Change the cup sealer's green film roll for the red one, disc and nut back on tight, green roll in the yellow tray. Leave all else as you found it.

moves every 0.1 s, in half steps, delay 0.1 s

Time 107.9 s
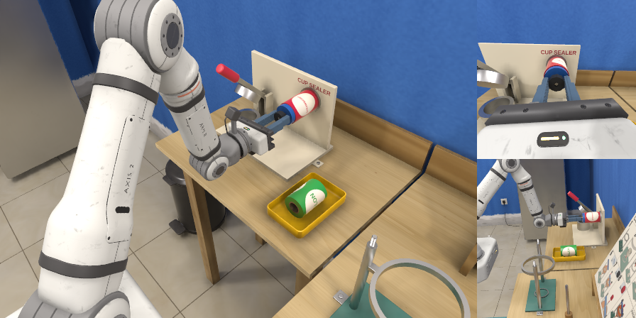C542 R517639439575500566566491425030e461552371

R502500501495500496511
R502500501487500490500
R502500501461500465500
R502500501431500439500
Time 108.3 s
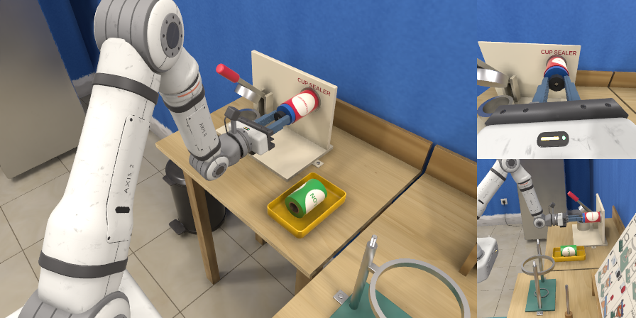C542 R517639439575500566565486426032e461552371

R500500500416500426500
R498498499413500423500
R498500499413500423500
R500500500413500423500
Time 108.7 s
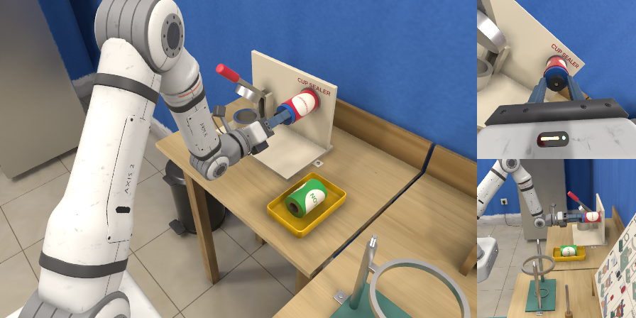C542 R517639440575500566543424451041e461552371

R500500500413500423500
R500500500413500423500
R498500499413500423500
R500500500413500423500
